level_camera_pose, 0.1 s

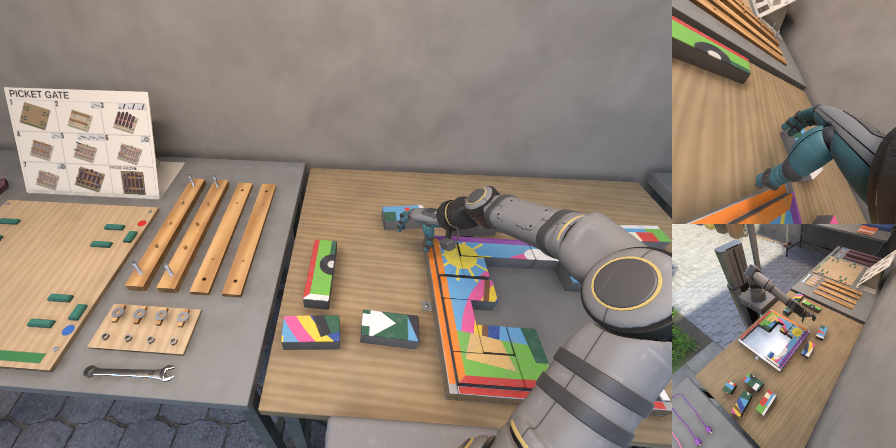R 189 588 532, -8 99 7, -66 -10 75, 69, tips 12 -2 104, 18 80 105, 3 80 105. Base. Camera 670, 0 71 70, 100 0 0
R547647383492599507434490575069t500500500i500500500m500500500 B500500500

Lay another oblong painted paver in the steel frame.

R531647376496600506455493589070
